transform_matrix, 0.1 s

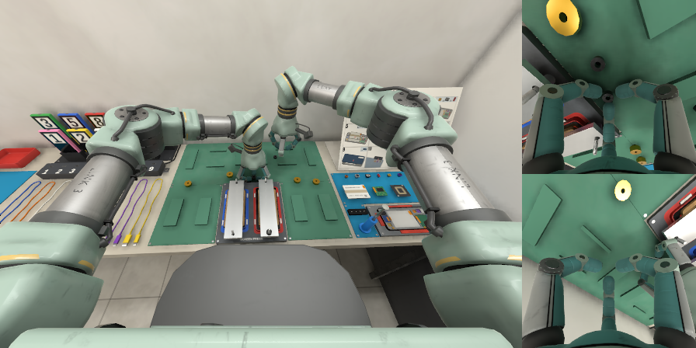R 614 -82 85, -1 0 -100, -29 96 0, 22, tips 0 -20 132, 16 10 133, -17 9 132. L 550 27 -1, 0 1 -100, 100 3 0, 22, tips 0 19 133, 17 -10 133, -16 -10 132. Base. Head 0 48. Camera 106 0 521, 67 0 -75, 0 -100 0
right matrix: -0.956 -0.292 -0.006 0.614 -0.292 0.956 -0.001 -0.082 0.006 0.001 -1.000 0.085; gripper: 0.022; thumb: 0.000 -0.020 0.132; index: 0.016 0.010 0.133; middle: -0.017 0.009 0.132
left matrix: -0.032 0.999 -0.002 0.550 0.999 0.032 0.006 0.027 0.006 -0.002 -1.000 -0.001; gripper: 0.022; thumb: 0.000 0.019 0.133; index: 0.017 -0.010 0.133; middle: -0.016 -0.010 0.132
base: 0.000 0.000 0.000
head: -0.001 0.837

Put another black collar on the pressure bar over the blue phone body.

right matrix: -0.989 -0.148 0.002 0.654 -0.148 0.989 -0.001 -0.063 -0.002 -0.001 -1.000 0.069; index: 0.017 0.009 0.133
left matrix: -0.032 0.999 -0.002 0.549 0.999 0.032 0.007 0.027 0.007 -0.002 -1.000 -0.002; gripper: 0.023; thumb: 0.000 0.020 0.133; index: 0.017 -0.009 0.133; middle: -0.017 -0.010 0.133
